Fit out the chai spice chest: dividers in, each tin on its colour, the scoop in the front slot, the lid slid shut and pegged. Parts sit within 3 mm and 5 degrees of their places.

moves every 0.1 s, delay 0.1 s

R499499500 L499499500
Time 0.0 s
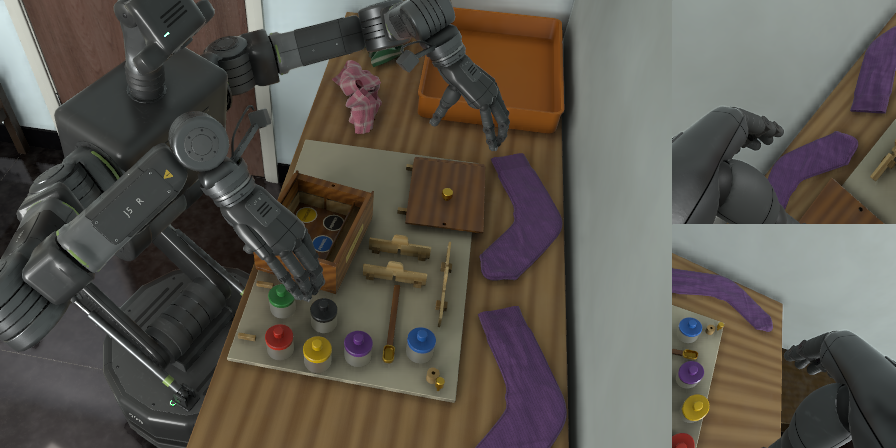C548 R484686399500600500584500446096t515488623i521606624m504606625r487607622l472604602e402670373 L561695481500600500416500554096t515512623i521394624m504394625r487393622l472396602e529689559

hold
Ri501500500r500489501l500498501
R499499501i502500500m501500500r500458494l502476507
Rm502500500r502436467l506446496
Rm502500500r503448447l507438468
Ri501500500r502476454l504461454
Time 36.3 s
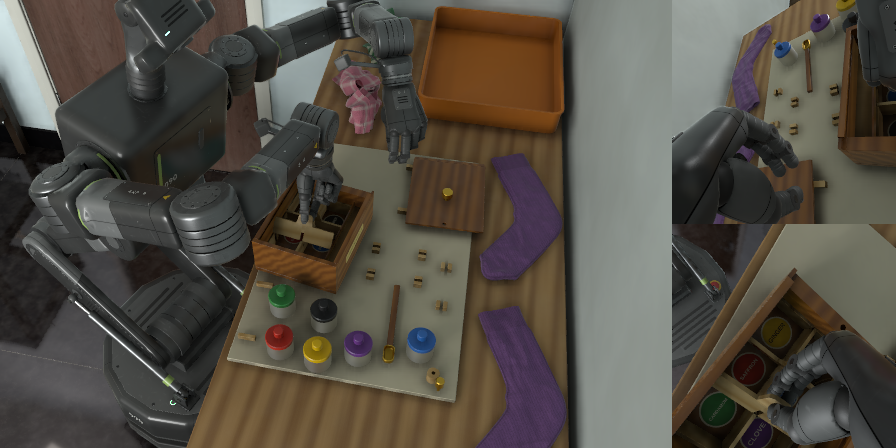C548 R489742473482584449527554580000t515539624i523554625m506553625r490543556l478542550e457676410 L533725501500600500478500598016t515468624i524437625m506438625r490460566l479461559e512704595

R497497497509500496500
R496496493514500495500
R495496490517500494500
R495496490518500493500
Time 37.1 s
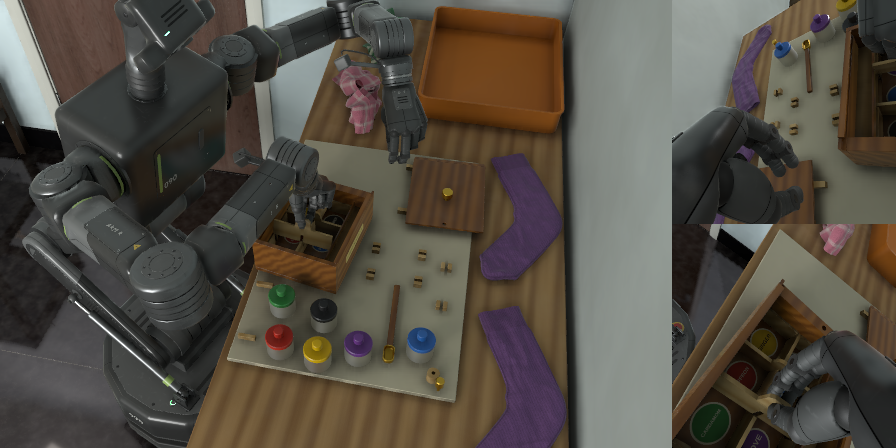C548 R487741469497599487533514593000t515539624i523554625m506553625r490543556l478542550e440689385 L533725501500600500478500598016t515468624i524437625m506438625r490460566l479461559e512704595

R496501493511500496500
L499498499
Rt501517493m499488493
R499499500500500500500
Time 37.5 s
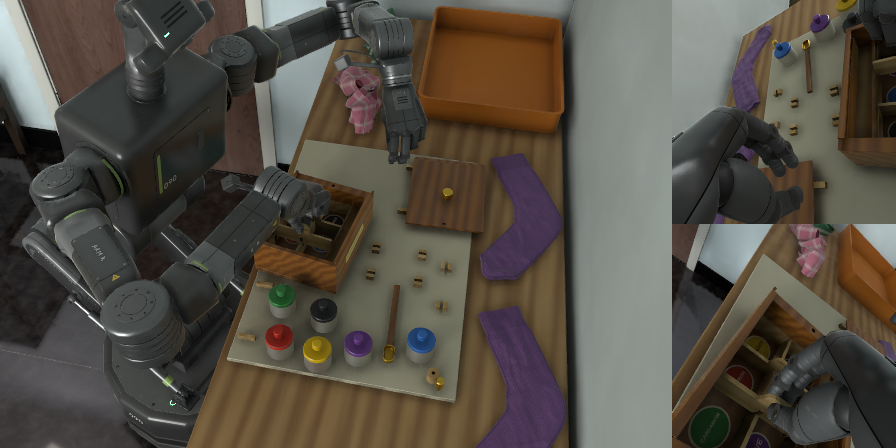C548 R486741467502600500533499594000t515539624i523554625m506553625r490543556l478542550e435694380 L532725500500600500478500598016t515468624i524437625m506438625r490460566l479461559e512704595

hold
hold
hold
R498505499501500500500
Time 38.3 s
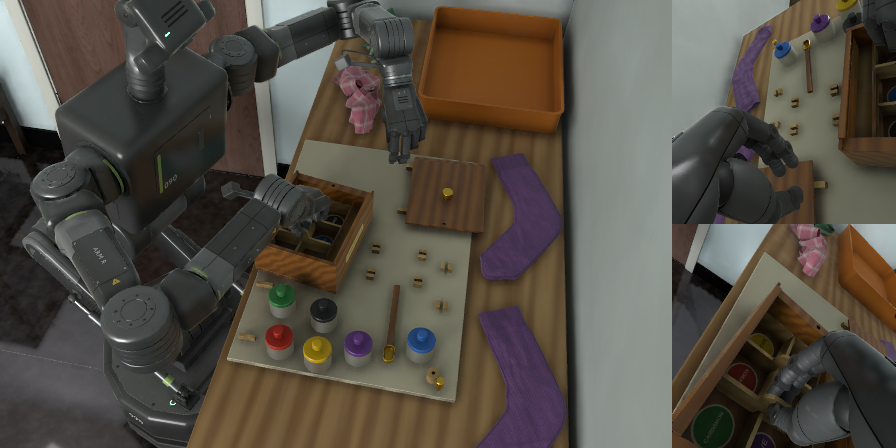C548 R486745467503600502533498594000t516538624i523554625m508553625r490543556l478542550e434697379 L533725500500600500478500598016t515468624i524437625m506438625r490460566l479461559e512704595

hold
hold
hold
R498508499
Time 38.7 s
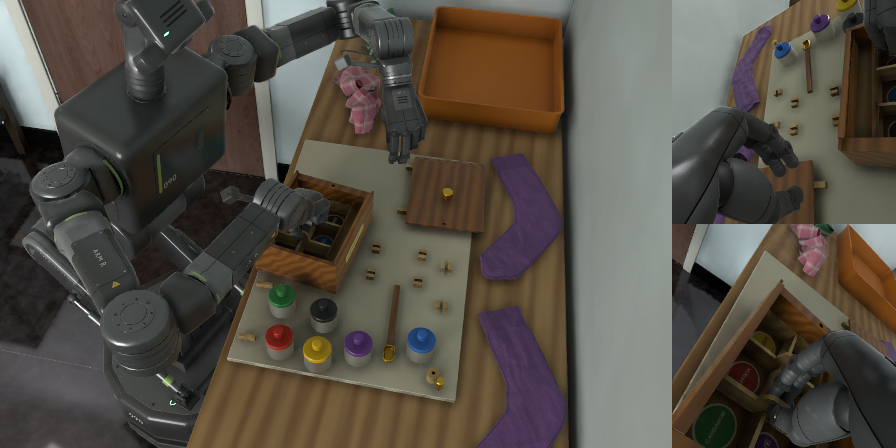C548 R486746467504600503533496594000t516538624i523553625m508552624r490543556l478542550e434699379 L533725501500600500478500598016t515468624i524437625m506438625r490460566l479461559e512704595

R498511499
R498511499t502521492i498493497m497492496
hold
hold
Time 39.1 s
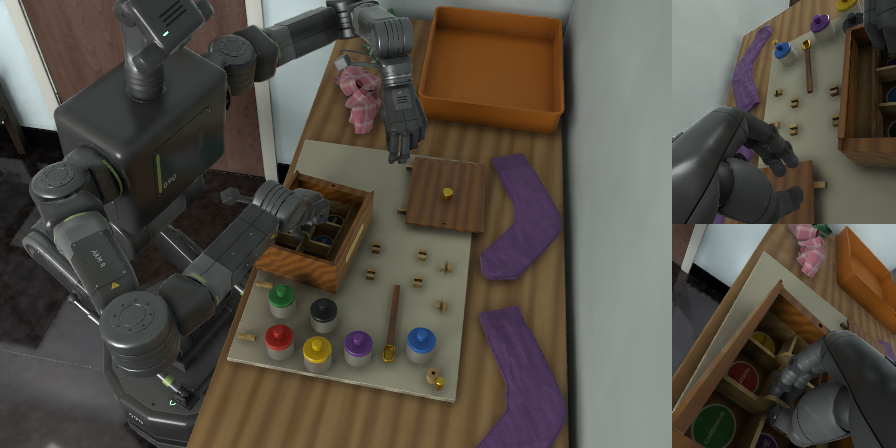C548 R486747467504600503534496594000t516538624i523553625m506552624r490543556l478542550e434700379 L532725500500600500478500598016t515468624i524437625m506438625r490460566l479461559e512705595

hold
Rt502519493i499491497m500490495
R498503499t501513496i499494498m500493497
R498499498t500504499i500498499m500498499
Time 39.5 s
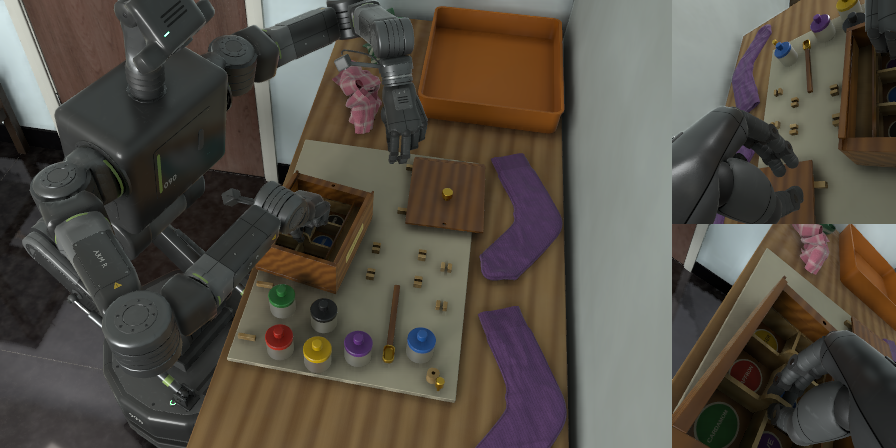C548 R486748467503600502534497594000t516539624i523554625m507553625r490543556l478542550e434699379 L533725501500600500478500598016t515468624i524437625m506438625r490460566l479461559e512705595

R497496498t500499500i499501500m499500500
R497496498t500499500i500501500m499501500
R498496499t500498500i499502500m500502500
R498494499t500498499i500502499m500502499
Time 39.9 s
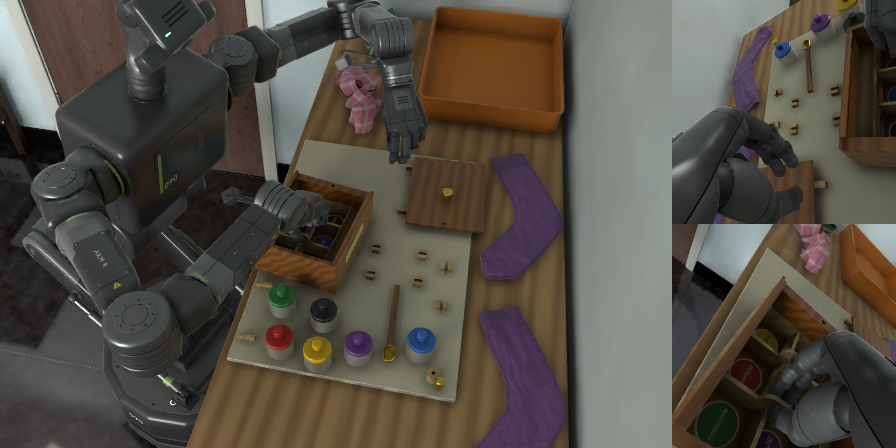C548 R486747467503600502533498594004t515537624i523556625m506555626r490543556l478542550e434699379 L533725500500600500478500598016t515468624i524437625m506438625r490460566l479461559e512705595

R499490499t500494499i500507499m500508499r500499502l500499501
R499479500t500489500i501512500m500514499r500498504l500499503e500487501
R499470498500501500500m500512501r500498507l501498506e498482500
R497470492500506500500t500493501l501499504e491480497
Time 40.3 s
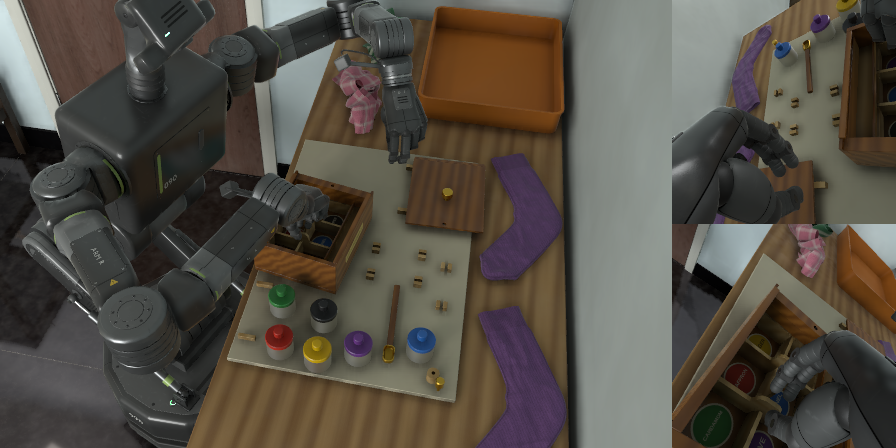C548 R486741467503600502534497594021t515529624i523564625m506565625r490541558l478541552e434697379 L533725500500600500478500598016t515468624i524437625m506438625r490460566l479461559e512704595

R495477483500511501500
R492485476500515501500i500501500r500500502l501498503
R491493471500518501500r500500502
R491496469499519501500m501500500
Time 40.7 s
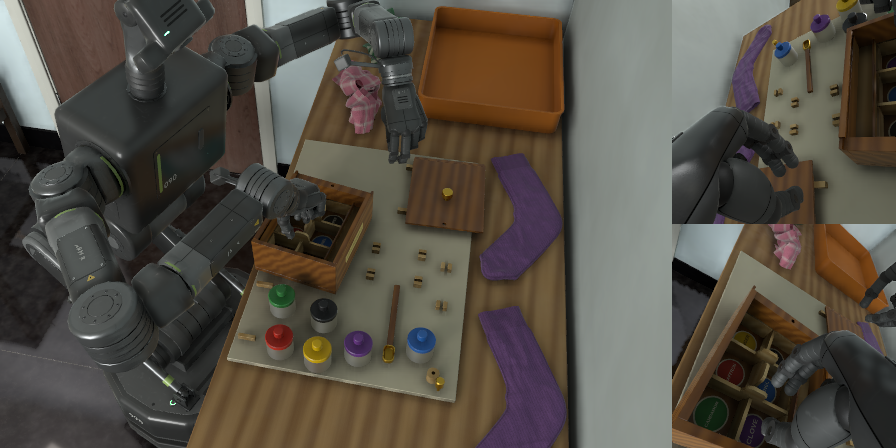C548 R484733459502600501549498587030t515524625i524569625m506569626r490541563l479539557e427690376 L533725501500600500478500598016t515468624i524437625m506438625r490460566l479461559e512704595

R491497468499519502500r500500502l500500502
R489498462499519502500
R488501457499519502500e458500487
R489507460500519501500e460501490
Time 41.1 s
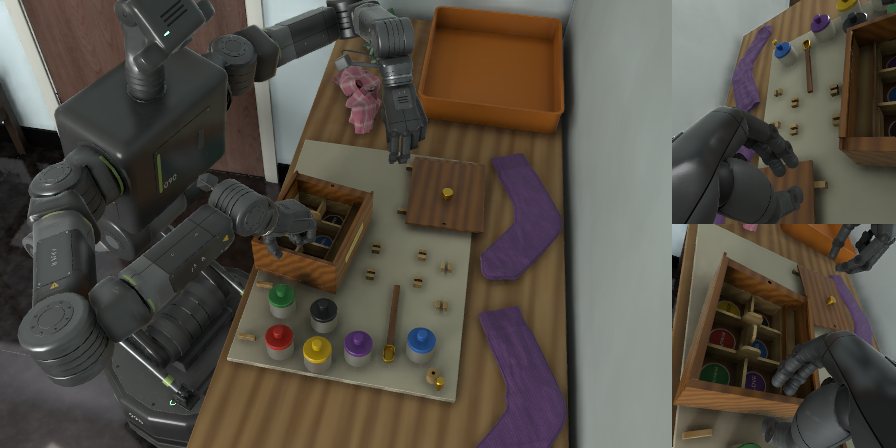C548 R480733445500600500571500571030t515524625i524569625m507569626r490541565l479539559e413689371 L533725501500600500478500598016t515468624i524437625m506438625r490460566l479461559e512704595

R491513469500519501500
R494518481500518501500
R496519490500515501500
R498512496499508501500
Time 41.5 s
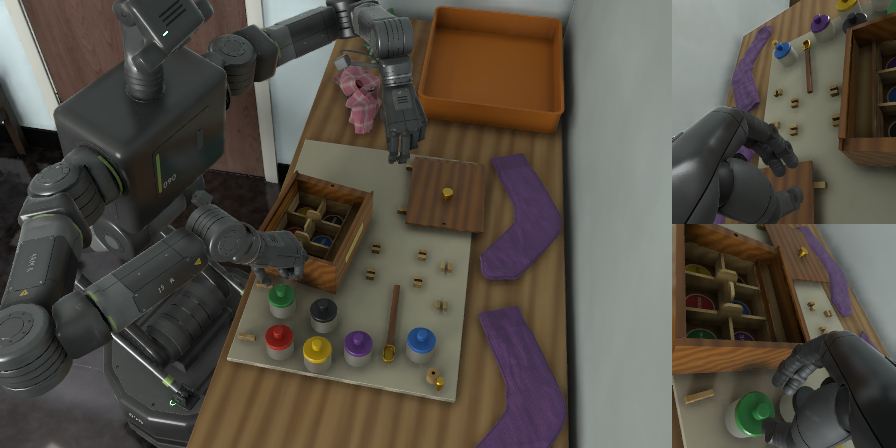C548 R477739433498600501587501550030t515524625i524569625m507569626r490541566l479539560e400690368 L532725500500600500478500598016t515468624i524437625m506438625r490460566l479461559e512704595

hold
hold
R499500501t500501500i500501501m500498500
R499508501500500499500t500506500i500496501m500494500
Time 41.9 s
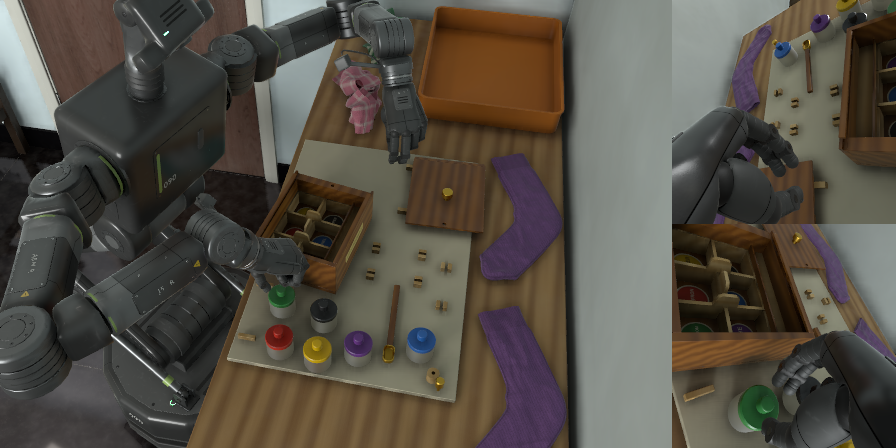C548 R477741433498600500589502546030t515524625i524569625m507569626r490541566l479539560e399691367 L533725500500600500478500598016t515468624i524437625m506438625r490460566l479461559e512704595

R500515501500500498500i500496500
R500517501500500498500t500506500i500493500m500494500
R499514500t500505500i500493500m500494500
R498508500t500505500m500494500
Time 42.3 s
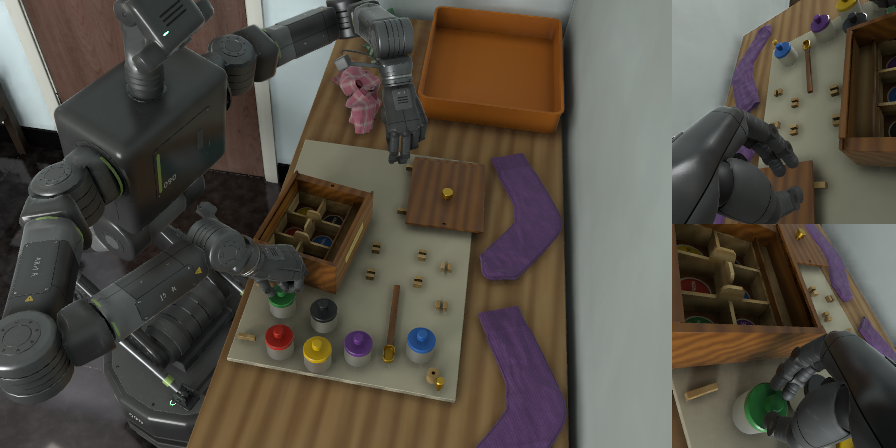C548 R477747433499600500589501546018t515531625i524564626m507562626r490541566l479539560e400694367 L533725500500600500478500598016t515468624i524437625m506438625r490460566l479461559e512704595

R499502500t500505500i500493500m500494500
Rt500500499i500493499m500499499
Rt500504499i500497499m499497499
Rt501510497i499496498m499495497r500500499l500501499
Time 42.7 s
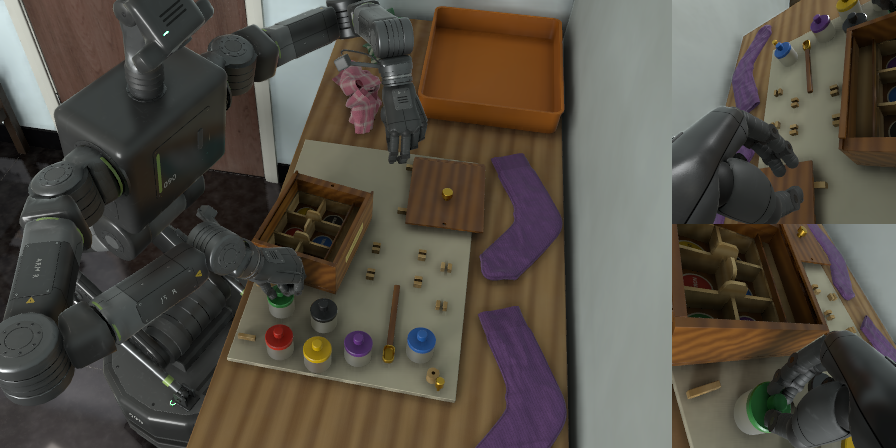C548 R477748433500600500589500546012t515531625i524558626m507559626r490541566l479539560e400695367 L533725500500600500478500598016t515468624i524437625m506438625r490460566l479461559e512704595

Rt501514496m499494498r500500497l501500497
Ri499496498m500495498
Ri499495498r500500497l501501497
R499497500t501511497i499494498r500500497l501500497
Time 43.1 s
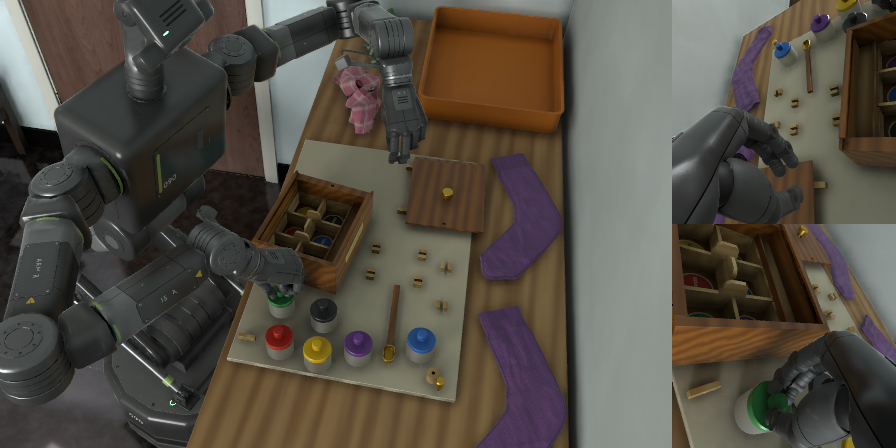C548 R477748433500600500589501546010t515534624i524559626m506558626r490541563l479539557e400695367 L533725500500600500478500598016t515468624i524437625m506438625r490460566l479461559e512704595

R499493500
R499484500r500500497l500500498
R499474500
R499462501500501500500r499501497l500501498e499481502
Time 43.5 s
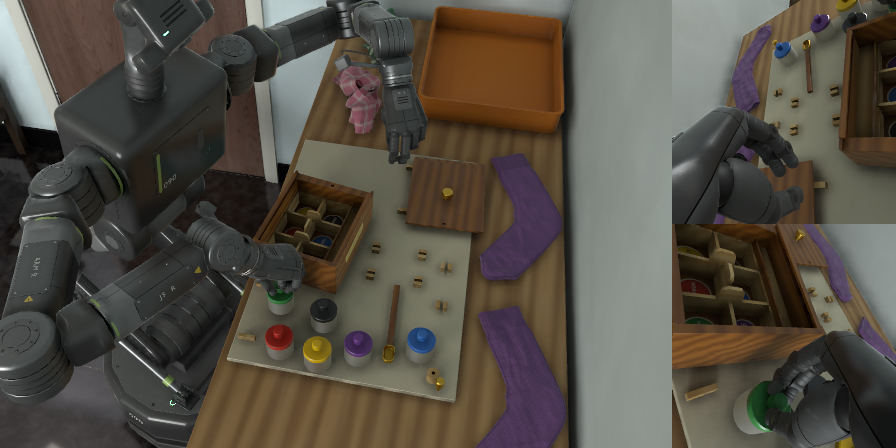C548 R477744433500600500589500546010t515534624i524558625m506558626r491541560l479539554e399694367 L533725500500600500478500598016t515468624i524437625m506438625r490460566l479461559e512704595

R500453503500502500500e502476504
R501450510499502501500e509471506
R502454520499502501500r500501498l500501499e519471509
R503470534499502501500t501512496i498494498m500494497e530473513
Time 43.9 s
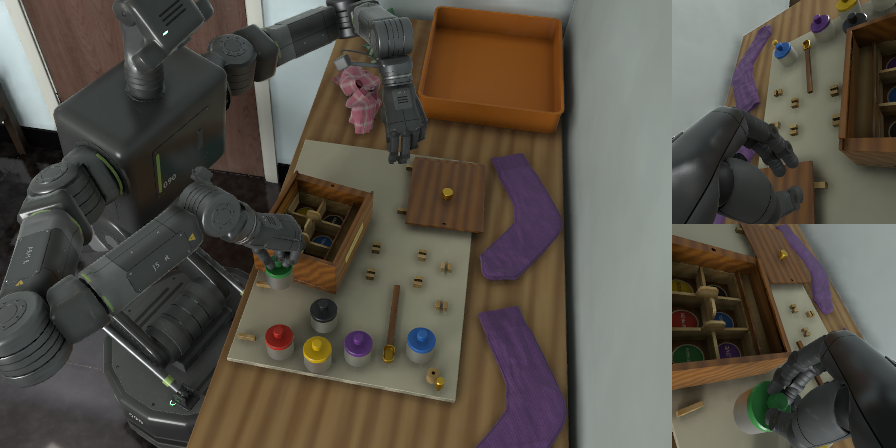C548 R478726436499600499590501544010t515534624i524558625m506558626r490541558l479540552e401684369 L532725500500600500478500598016t515468624i524437625m506438625r490460566l479461559e512704595

R502484546500502501500t501514496i498493498m500493497e538473518
R498494552500502502500t501515495i498492497r500501499l500501499
R493499550500502501500t501511497i499494498m499495498
R491507537499502501500
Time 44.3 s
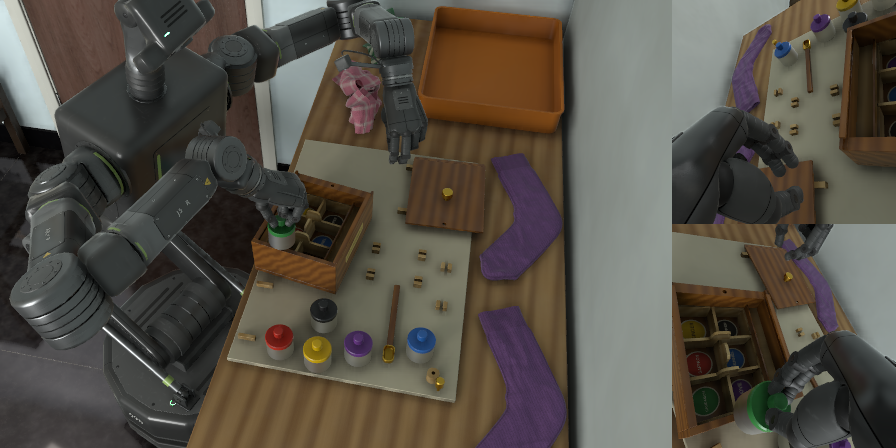C548 R478720457497600498591504541009t515534624i524558625m507558626r490542556l478542551e419671378 L533725500500600500478500598016t515468624i524437625m506438625r490460566l479461559e512704595

R493513522500502501500
R496511509
hold
hold
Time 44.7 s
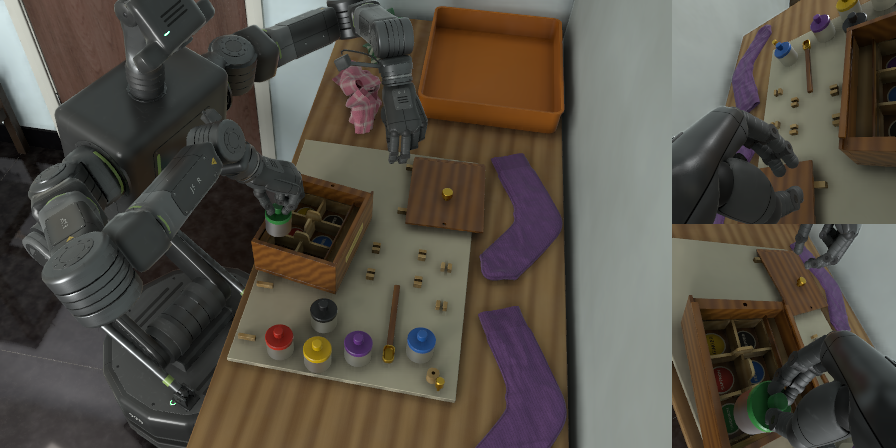C548 R476724463496600498592505539010t515534624i524558625m506558626r490543556l478542551e424670381 L533725500500600500478500598016t515468624i524437625m506438625r490460566l479461559e512704595

R498499500
hold
R499507500499500499500
R499522500
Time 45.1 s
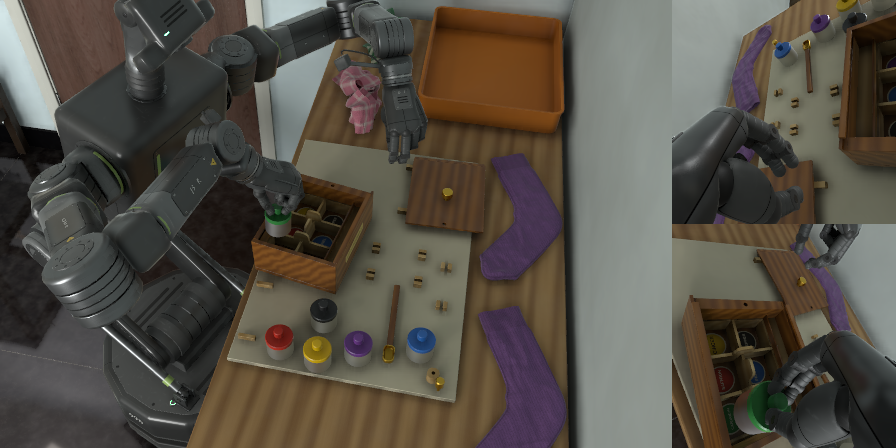C548 R476725463496600498592504539010t515534624i524558625m506558626r490543556l478542551e425670381 L533725501500600500478500598016t515468624i524437625m506438625r490460566l479461559e512704595

R499536500499500499500e511515499
R499544499499500499500e513520499 Le500501500
R498540499
R498528500
